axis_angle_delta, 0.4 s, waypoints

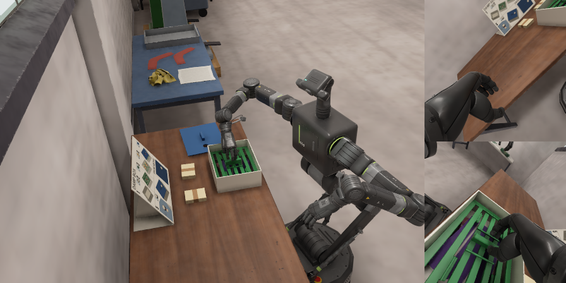R 355 -270 112, 0 6 -100, 25 97 6, 23, tips 15 27 124, 24 65 126, 7 65 125, -10 42 58, -22 41 52. L 309 388 215, 0 0 -100, -90 44 0, 40, tips 15 -19 125, 21 -74 125, 4 -75 125, -12 -75 121, -28 -76 109. Base. Camera 1015 1189 1356, -29 -76 -58, -91 40 -7

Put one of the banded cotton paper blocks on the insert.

right position: 1.3 0.5 4.0; rotation: -0.16 0.89 0.44 0.1; gripper: 7.5; thumb: 0.0 -2.8 0.0; index: 0.0 2.9 0.0; middle: 0.0 2.9 0.0; ring: 0.0 -0.2 0.6; little: 0.0 -0.1 0.5
left position: 0.0 0.0 0.1; rotation: -0.66 0.75 0.03 0.1; gripper: 4.0; thumb: 0.0 0.0 0.0; index: 0.0 0.0 0.0; middle: 0.0 -0.1 0.0; little: -0.1 0.0 0.1
base: 0.0 0.0 0.0
